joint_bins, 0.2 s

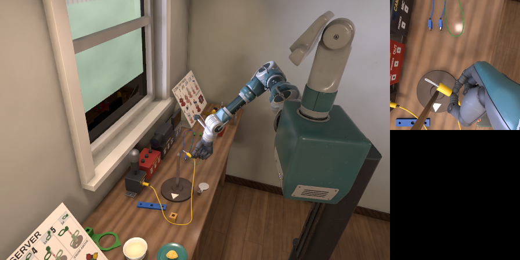R joints 51 91 -97 106 -120 33 -21, 377 -434 172, 56 46 -69, -29 -67 -68, 0, tips 17 36 107, 19 52 108, 6 45 65, -10 43 58, -22 41 52. Torso joints 915. Base. Camera 312 648 1006, 5 -85 -52, -99 -9 6

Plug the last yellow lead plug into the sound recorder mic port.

123 103 127 80 200 106 44 1 128 128 128 128 128 128 128 128 128 128 128 128 128 128 128 128 128 128 128
